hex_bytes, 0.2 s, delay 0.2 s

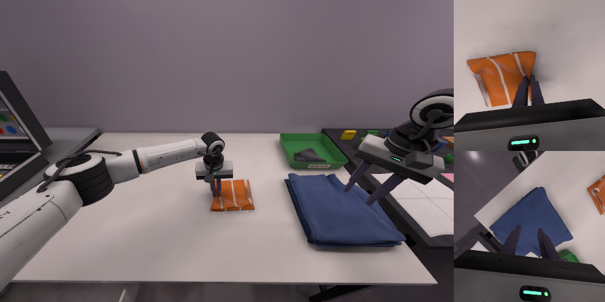R 382 374 256, 0 100 0, -70 0 71, 46. L -43 540 370, 1 100 0, -100 1 -6, 8. Base. Head 0 40. Camera 1376, 0 64 77, 100 0 0

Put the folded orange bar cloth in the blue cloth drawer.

800800800800800800A4E80B7D171A7E67FA7E3F32800800800800800
